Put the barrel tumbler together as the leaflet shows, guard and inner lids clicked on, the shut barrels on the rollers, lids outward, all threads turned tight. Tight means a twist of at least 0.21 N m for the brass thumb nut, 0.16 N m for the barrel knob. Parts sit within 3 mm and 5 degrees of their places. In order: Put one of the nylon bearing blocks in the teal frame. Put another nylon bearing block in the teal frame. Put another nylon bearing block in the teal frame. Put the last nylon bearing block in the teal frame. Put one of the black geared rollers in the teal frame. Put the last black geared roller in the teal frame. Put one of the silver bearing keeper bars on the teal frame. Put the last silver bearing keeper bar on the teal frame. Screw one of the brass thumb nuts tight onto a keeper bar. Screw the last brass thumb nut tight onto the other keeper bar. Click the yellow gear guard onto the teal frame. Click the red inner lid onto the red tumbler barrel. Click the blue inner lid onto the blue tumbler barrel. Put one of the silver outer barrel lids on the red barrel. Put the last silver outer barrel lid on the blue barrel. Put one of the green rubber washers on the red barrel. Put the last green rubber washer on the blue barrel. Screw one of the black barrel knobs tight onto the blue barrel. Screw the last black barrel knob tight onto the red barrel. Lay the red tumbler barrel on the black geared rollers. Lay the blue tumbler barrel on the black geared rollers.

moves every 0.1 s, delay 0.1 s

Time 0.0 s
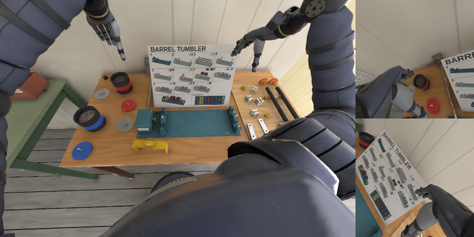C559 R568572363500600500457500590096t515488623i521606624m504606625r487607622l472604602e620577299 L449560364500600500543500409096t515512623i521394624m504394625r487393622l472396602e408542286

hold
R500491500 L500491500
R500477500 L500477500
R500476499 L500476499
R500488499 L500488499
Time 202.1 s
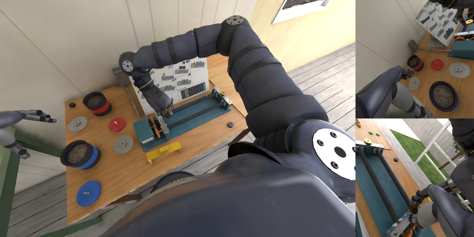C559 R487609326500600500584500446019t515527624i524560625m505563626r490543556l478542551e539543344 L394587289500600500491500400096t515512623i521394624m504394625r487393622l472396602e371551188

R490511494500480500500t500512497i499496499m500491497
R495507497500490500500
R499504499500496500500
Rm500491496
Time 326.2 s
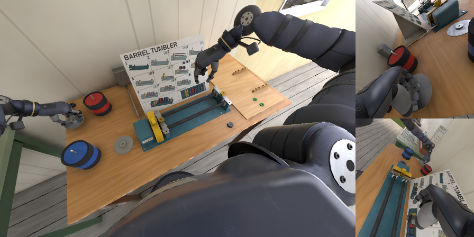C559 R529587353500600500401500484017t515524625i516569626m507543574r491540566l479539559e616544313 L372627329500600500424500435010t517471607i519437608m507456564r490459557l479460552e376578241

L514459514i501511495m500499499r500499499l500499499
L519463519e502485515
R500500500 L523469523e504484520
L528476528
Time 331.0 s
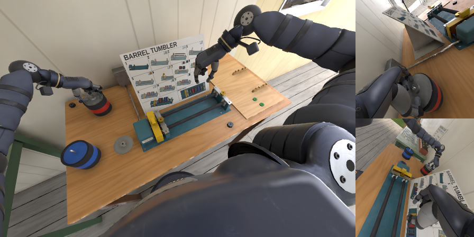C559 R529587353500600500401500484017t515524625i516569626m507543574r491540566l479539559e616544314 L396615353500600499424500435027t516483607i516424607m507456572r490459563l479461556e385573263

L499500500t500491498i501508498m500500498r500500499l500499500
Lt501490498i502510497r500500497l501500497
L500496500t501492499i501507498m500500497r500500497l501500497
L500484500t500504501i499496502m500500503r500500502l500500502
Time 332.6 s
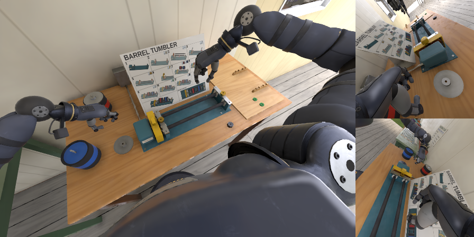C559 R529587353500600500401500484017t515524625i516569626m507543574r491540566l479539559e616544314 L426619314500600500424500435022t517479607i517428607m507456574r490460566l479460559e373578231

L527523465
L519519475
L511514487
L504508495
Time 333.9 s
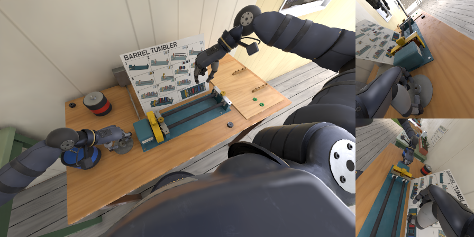C559 R529587353500600500401500484017t515524625i516569626m507543574r491540566l479539559e616544313 L437636300500600500423500436022t517479607i517428607m507456574r490460566l479460559e374584220

L501503500
hold
Li500499501
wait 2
Lt500495500i500504501
hold
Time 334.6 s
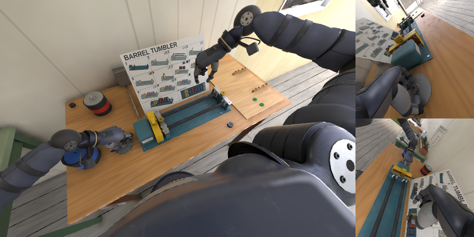C559 R529587353500600500401500484017t515524625i516569626m507543574r491540566l479539559e616544313 L437638300500600500423500436022t517479606i517428607m507456574r490460566l479460559e374585220

Li500505501
Lt500497500i500505500
Li500505500
L499501499t501498500i501505500
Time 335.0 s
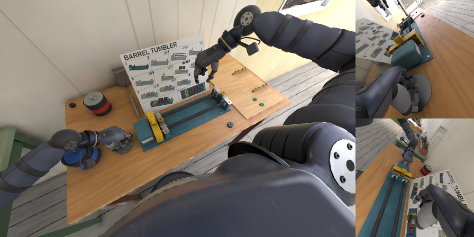C559 R529587353500600500401500484017t515524625i516569626m507543574r491540566l479539559e616544313 L437638300500600500423500436014t517474607i517434608m507456574r490460566l479460559e374585220

Lt501497500i500499500
Lt500500499i500501499
Lt500496498i501504498m500500498r500500498l500500499
Lt500494497i501509497m500500497r500500497l500500497
Lt500492497m500500497l501500497
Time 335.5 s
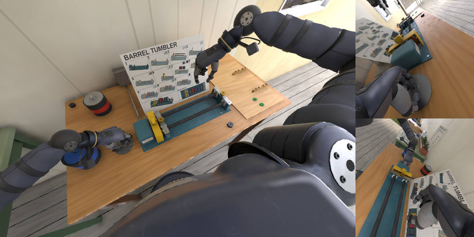C559 R529587353500600500401500484017t515524625i516569626m507543574r491540566l479539559e616544314 L437638300500600500423500436011t517472606i518436607m507456574r490460566l479460559e374585220

Lt501491497i502510497m500500497r500500497
Lm500500497r500500497l501499498
L500501501m500500497l500500498
Lm500500497r500500497l500500498
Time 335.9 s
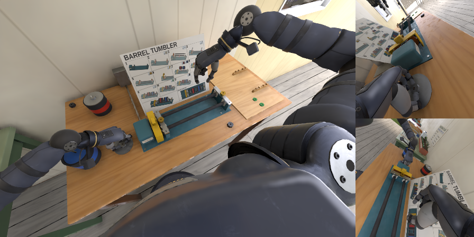C559 R529587353500600500401500484017t515524625i516569626m507543574r491540566l479539559e616544314 L437638300500600500423500436010t518472607i518437608m507456570r490460562l479460556e374585220

L500496500m500500497l500500498
L500486500m500500497r500499497l500499498
L499472500
L497460499i501510495m500500497r499499498l500499498
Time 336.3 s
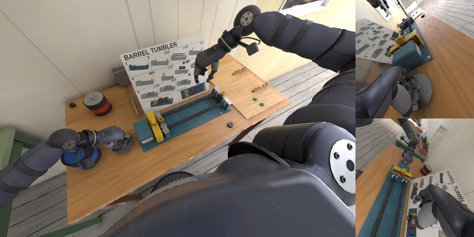C559 R529587353500600500401500484017t515524625i516569626m507543574r491540566l479539559e616544313 L437635300500600500423500436010t518471607i519437608m507456566r490460559l479460553e374584220

L492455496
L486455494
L479459491m500499499r500499499
L472464487
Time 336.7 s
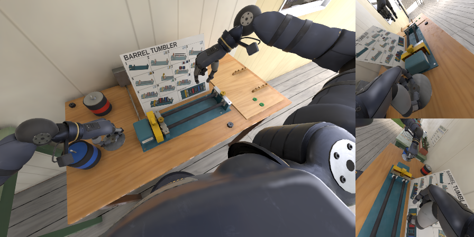C559 R529587353500600500401500484017t515524625i516569626m507543574r491540566l479539559e616544313 L434617298500600500424500436010t518471607i518437608m507456563r490459557l478459551e370576219

L465471485
L461478483
L458487482
L457496482
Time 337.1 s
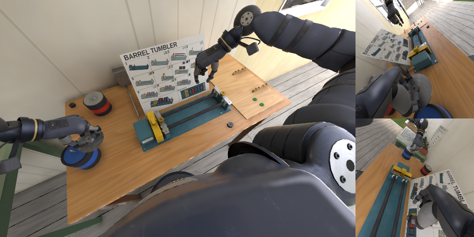C559 R529587353500600500401500484017t515524625i516569626m507543574r491540566l479539559e616544313 L419604292500600500424500436010t518471607i518437608m507455562r490458556l478459551e368565206

L464503485
L477509490
L489509495
L496505498
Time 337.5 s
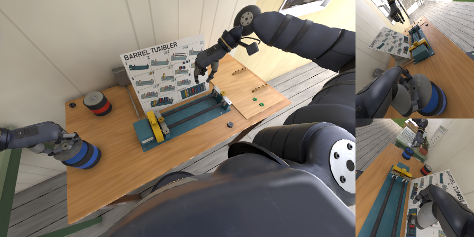C559 R529587353500600500401500484017t515524625i516569626m507543574r491540566l479539559e616544314 L404604286500600500423500436010t518471607i518437608m507455562r490458556l478459551e369559195

hold
L500501500
hold
hold
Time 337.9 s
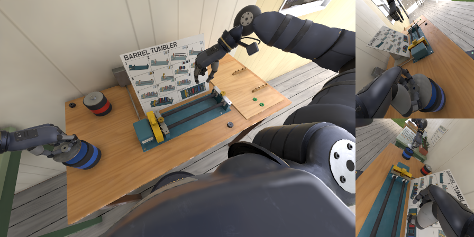C559 R529587353500600500401500484017t515524625i516569626m507543574r491540566l479539559e616544313 L403606285500600500423500436010t518471607i518437608m507455562r490458556l478459551e369559194

hold
hold
L500505500
L500510500
L500509499
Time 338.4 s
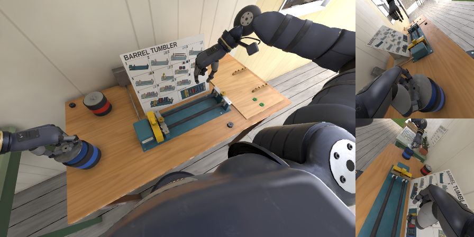C559 R529587353500600500401500484017t515524625i516569626m507543574r491540566l479539559e616544313 L403607285500600500423500436010t518471607i518437608m507455562r490458556l478459551e369559194

L500505499
L500503500
L500503500
hold
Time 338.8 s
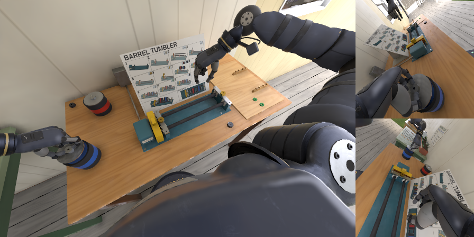C559 R529587353500600500401500484017t515524625i516569626m507543574r491540566l479539559e616544313 L403610285500600500423500436010t518471607i518437608m507455562r490458556l478459551e369559194

hold
hold
L500503500
L500507500
L500508500
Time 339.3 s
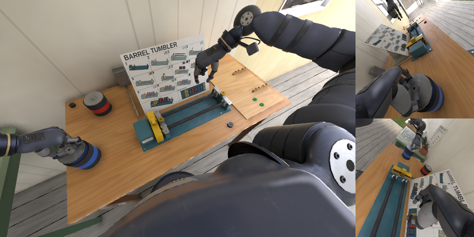C559 R529587353500600500401500484017t515524625i516569626m507543574r491540566l479539559e616544313 L403611285500600500423500436010t518471607i518437608m507455562r490458556l478459551e369560194

L500508500
L500508500
L500507500
L501504500
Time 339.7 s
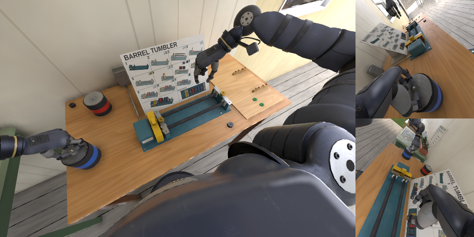C559 R529587353500600500401500484017t515524625i516569626m507543574r491540566l479539559e616544313 L403615285500600500423500436010t518471607i518437608m507455562r490458556l478459551e370560194

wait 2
Rt499499500i499502500
Rt500492501i499511501
Rt499479501i499521501
Rt500473500i500529499
